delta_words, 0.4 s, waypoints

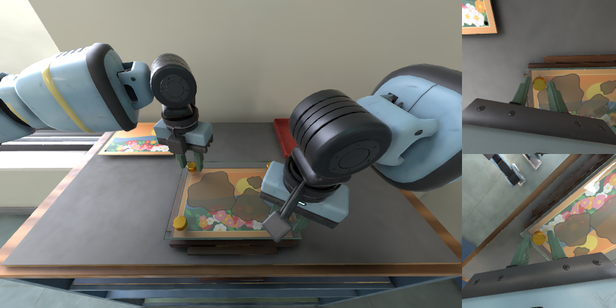R 106 313 141, 1 100 1, -89 0 46, 34. L -101 313 286, -2 100 0, 97 2 -25, 35. Base. Head 0 44. Camera 395, 0 70 72, 100 0 0

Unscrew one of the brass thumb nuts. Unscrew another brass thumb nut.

R right 0 tipaway 1 cw 54 L right 0 tipnear 1 cw 54 B500500500 E499500
